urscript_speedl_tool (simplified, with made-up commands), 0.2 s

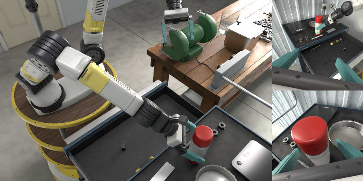R 234 748 431, 77 64 -9, -12 0 -99, 110. L 198 599 893, 7 55 -83, -99 14 1, 110. Camera 947, 0 73 69, 100 0 0

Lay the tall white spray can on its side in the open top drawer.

right: speedl(in_tool([0.000, -0.002, 0.035, 0.00, -0.01, 0.00]), a=5)
right: rq_move(93)
left: speedl(in_tool([0.000, 0.000, 0.000, 0.00, 0.00, 0.00]), a=5)
left: rq_move(0)
